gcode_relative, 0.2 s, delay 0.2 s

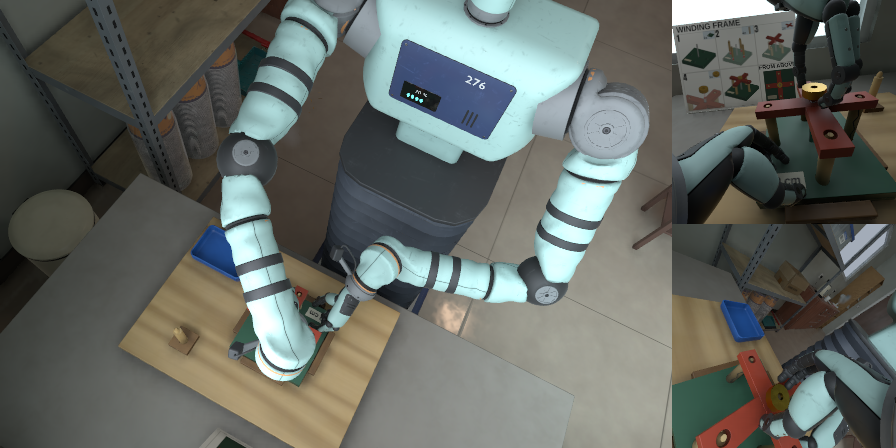R 448 -89 143, 1 -1 -100, -92 -40 0, 43, tips 12 11 104, 18 67 106, 3 67 105. L 390 -48 63, 11 -58 -81, -93 -34 12, 18, tips 13 -18 104, 13 -61 105, 5 -37 62. Base. Camera 677 43 1041, -45 -14 -88, -46 88 10

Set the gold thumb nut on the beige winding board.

T1 G91 G1 X-0.6 Y0.3 Z0.1 A-0.2 B-0.1 C-25.8 S43.1
T2 G91 G1 X-0.1 Y-0.3 Z0.0 A0.0 B0.0 C0.0 S19.7
